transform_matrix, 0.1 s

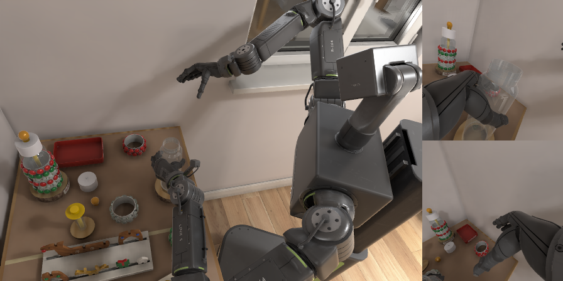R 501 -170 340, 39 59 -71, 83 -56 0, 81, tips 13 -10 103, 18 89 104, 3 90 105, -11 90 102, -24 88 86. L 492 2 183, 2 -87 -49, -100 -1 -2, 61, tips 13 -2 104, 17 -75 105, 3 -76 105, -10 -76 102, -23 -74 91. Base. Camera 321 537 915, 7 -66 -74, -96 -26 14
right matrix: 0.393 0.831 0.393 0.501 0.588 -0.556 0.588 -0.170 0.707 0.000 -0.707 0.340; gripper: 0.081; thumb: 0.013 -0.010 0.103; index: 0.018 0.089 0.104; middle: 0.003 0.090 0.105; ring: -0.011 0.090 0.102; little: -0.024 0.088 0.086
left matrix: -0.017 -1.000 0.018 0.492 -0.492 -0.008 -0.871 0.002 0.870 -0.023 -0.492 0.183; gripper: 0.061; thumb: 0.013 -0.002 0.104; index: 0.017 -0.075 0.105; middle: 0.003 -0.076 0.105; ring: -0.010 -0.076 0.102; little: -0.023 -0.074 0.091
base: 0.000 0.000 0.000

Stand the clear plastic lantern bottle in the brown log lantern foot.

right matrix: 0.393 0.831 0.393 0.501 0.587 -0.556 0.589 -0.170 0.708 -0.001 -0.707 0.340
left matrix: -0.016 -1.000 0.016 0.491 -0.492 -0.006 -0.870 0.003 0.870 -0.022 -0.492 0.181; gripper: 0.046; thumb: 0.014 -0.021 0.104; index: 0.018 -0.066 0.106; middle: 0.003 -0.071 0.104; ring: -0.010 -0.073 0.103
